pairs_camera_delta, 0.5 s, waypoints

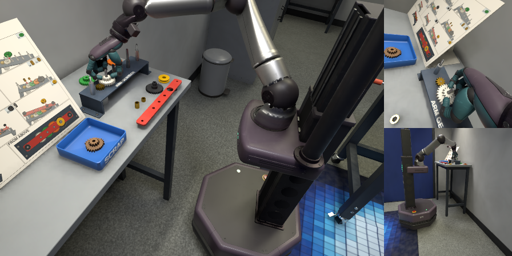R -275 -155 813, -4 82 56, -93 17 -32, 12, tips 17 27 107, 18 64 108, 6 44 67, -10 41 59, -22 41 54. Base. Camera 1357, 10 -73 -68

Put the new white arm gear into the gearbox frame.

position x=-1 y=+4 z=+4 rotation rx=+0.2 ry=-0.3 rz=-0.1 grip=+5 thumb thumb_x=+0 thumb_y=-5 thumb_z=+0 index index_x=+0 index_y=+4 index_z=+0 middle middle_x=+0 middle_y=+0 middle_z=+0 ring ring_x=+0 ring_y=+0 ring_z=+1 little little_x=+0 little_y=+0 little_z=+0 | base forward=+0 left=+0 turn_left=+0.0
